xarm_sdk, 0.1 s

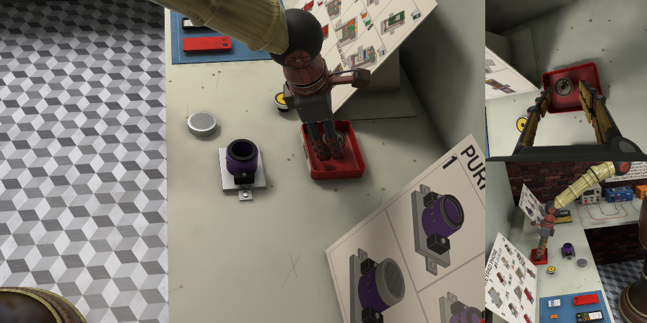R 820 253 45, 34 22 -92, 3 -97 -23, 58. Camera 685 -404 703, -3 66 -75, 100 7 2
arm.set_servo_cartesian([819.6, 253.4, 44.6, -166.1, -19.5, -2.8])
arm.set_gripper_position(373)

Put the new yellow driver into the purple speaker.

arm.set_servo_cartesian([818.3, 255.3, 51.8, -166.1, -19.4, -2.8])
